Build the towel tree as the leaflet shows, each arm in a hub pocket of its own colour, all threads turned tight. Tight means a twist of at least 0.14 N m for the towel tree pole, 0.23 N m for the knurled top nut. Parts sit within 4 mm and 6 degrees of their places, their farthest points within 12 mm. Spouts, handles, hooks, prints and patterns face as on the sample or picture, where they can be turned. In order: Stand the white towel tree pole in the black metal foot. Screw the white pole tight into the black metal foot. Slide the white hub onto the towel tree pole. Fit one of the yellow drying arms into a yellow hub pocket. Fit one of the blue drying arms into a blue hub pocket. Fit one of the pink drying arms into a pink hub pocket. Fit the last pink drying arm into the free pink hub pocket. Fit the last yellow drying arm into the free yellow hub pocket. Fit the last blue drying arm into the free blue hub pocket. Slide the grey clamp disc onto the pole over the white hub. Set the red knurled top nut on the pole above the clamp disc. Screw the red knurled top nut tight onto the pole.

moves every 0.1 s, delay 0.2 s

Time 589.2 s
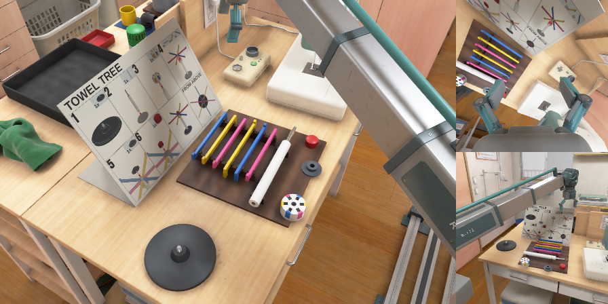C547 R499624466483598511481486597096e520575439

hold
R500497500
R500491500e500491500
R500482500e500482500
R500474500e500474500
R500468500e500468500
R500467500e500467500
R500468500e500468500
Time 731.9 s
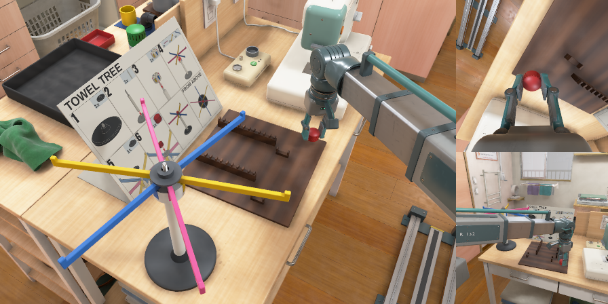C547 R556684438500600500402500482032e564623415

R470449454500444500500
R469449452500441500500
R468450450499440500500
R468450450499439499500
R468450450499439499500
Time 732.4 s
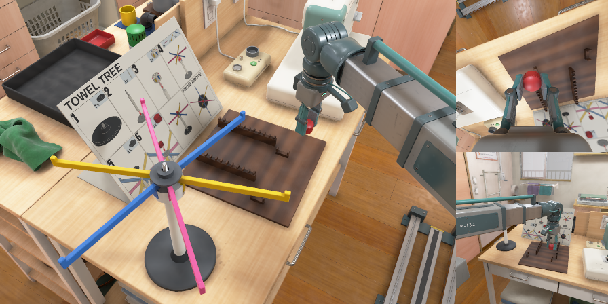C547 R546662422500600501436501424032e556605399

R468450451499439500500
R467451451499439500500
R465452452499439500500
R461456452499439500500
R456461454499439500500
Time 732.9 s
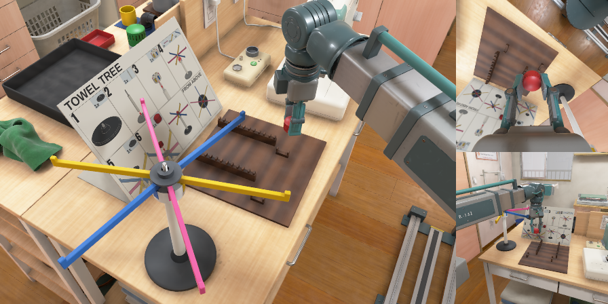C547 R532640401501600500519500402032e546587380

R449468456499439500500
R443473458499439500500
R439477459499439500500
R438478459499439501500
R437479459499439501500
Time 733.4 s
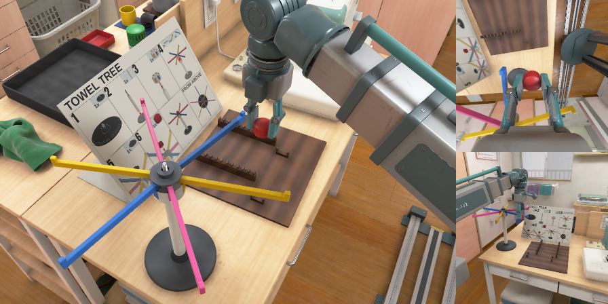C547 R513624381501600501589499454032e530574364

R438479459499440501500
R440482461499443500500
R445485465499447500500
R456491472499457500500
R468497479499468500500
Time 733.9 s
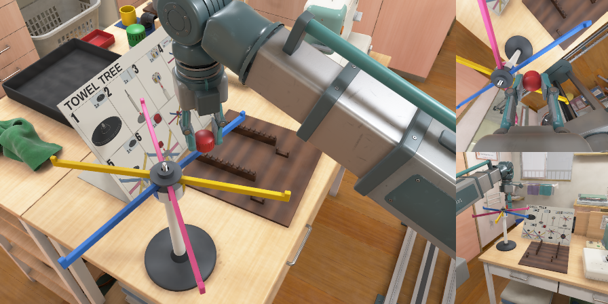C547 R487615364501600500592499540032e507566350

R481503487500481501500
R491505494500491501500
R497505498
hold
hold
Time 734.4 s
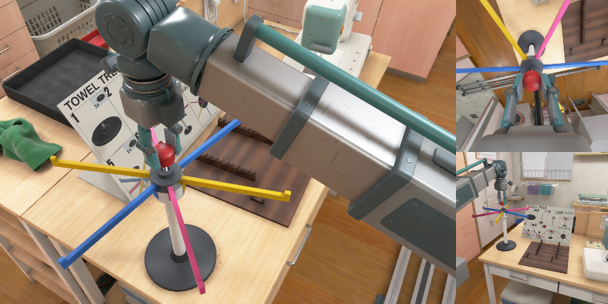C547 R474614355501600500565499576032e495564344

R500500500500500500500
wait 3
R500501501
R500503501
R500505501
R500508501
R500510500499500500500
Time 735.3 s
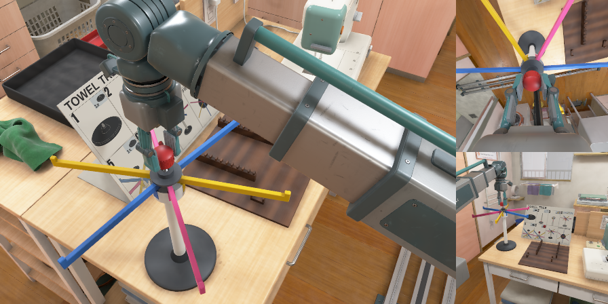C547 R474615355500600500565500576032e495565344

R500510500
R500507500
R500504500
hold
R500502500
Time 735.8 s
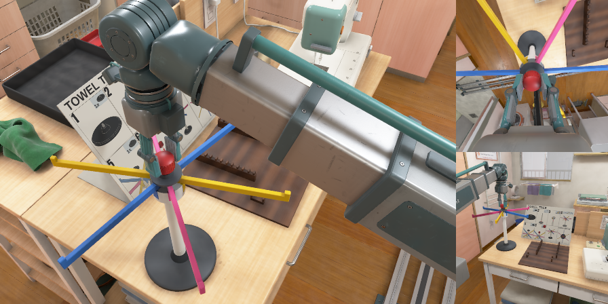C547 R474618355500600499565500576032e495568344

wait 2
R500502500500511499500
R500502500500525499500
R500502500500544499500
R500502500500558499500
R500502499500568499500
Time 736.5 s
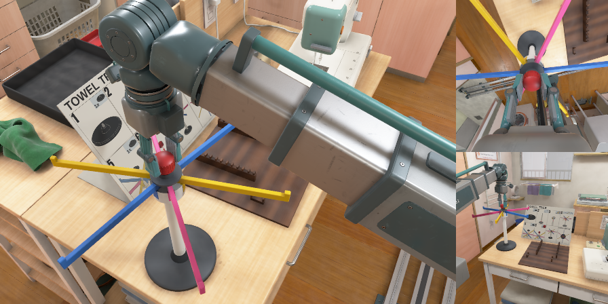C547 R474618355500600500573500569032e495568344

R500502499500571499500
R500502499500572499500
R500502499500572499500
R500502499500573499500
R499502499500573499500
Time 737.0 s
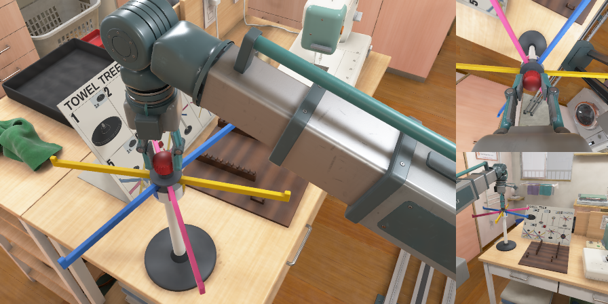C547 R474618355500600500599500483032e495568344

R499502500500573499500
R499502500500572499500
R499502500500572499500
R499502500500572499500
R499502500499573499500
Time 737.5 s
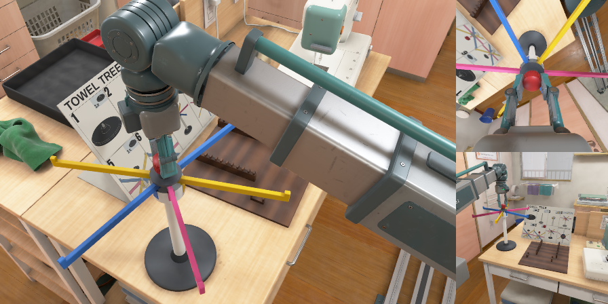C547 R474619355500600500534500406032e495568344

R499502500499573499500
R499502500499573499500
R499502500499572499500
R499502500499572499500
R499501501499572499500
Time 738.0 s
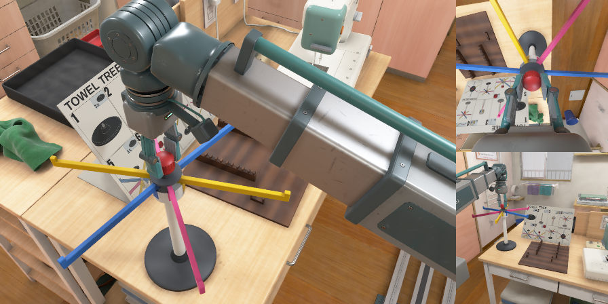C547 R474619355500600500436500424032e495568344

R499501501500573499500
R499501501500573500500
R499501501500573500500
R500501501500572500500
R500501501500572499500
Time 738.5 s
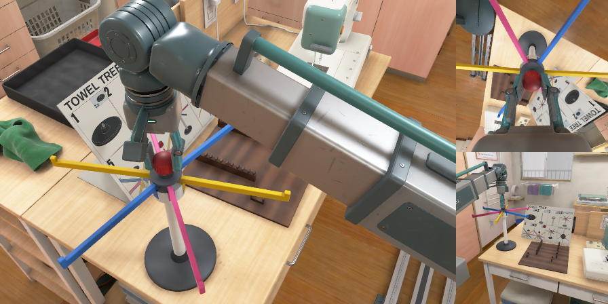C547 R474619355500600500402500518032e495568344

R500501501500572500500
R500501500500572500500
R500501500500570500500
R500501500500560499500
R500501500500547499500
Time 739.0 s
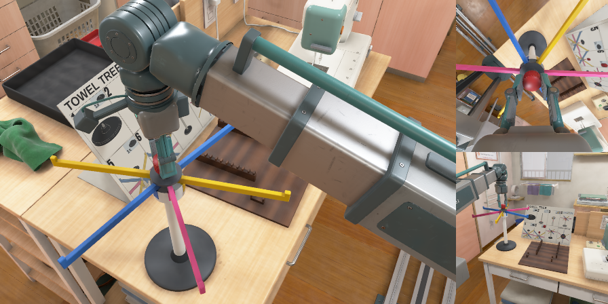C547 R474619355500600500467500594032e495568344

R500501500500529500500
hold
hold
hold
hold
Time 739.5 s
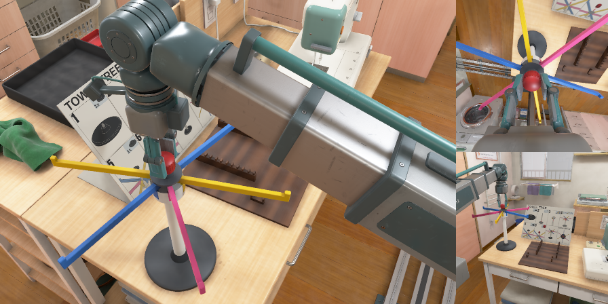C547 R474619355500600500529500596032e495568344

R500501500500499499513
R500501500500497499500
R500501500500488500500
R500500500499475500500
R500500500499457500500
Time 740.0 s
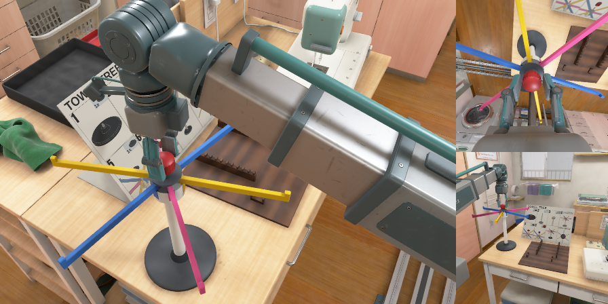C547 R473619355501600500529500596045e494568344

R500500500499442500500
R500500500500432501500
R500500500500429501500
R500500500500428501500
R500500500499428500500
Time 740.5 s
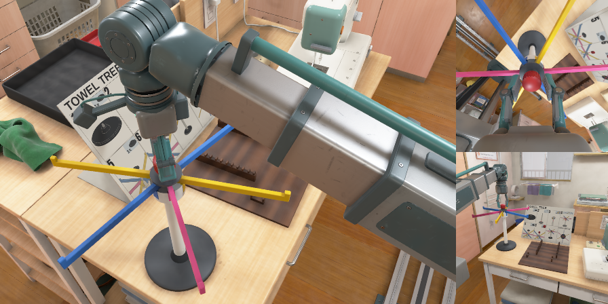C547 R474619355501600500458501591045e494568344

R500500500499428500500
R500499500499428500500
R500500500500427500500
R500500500500427500500
R500500500500428501500
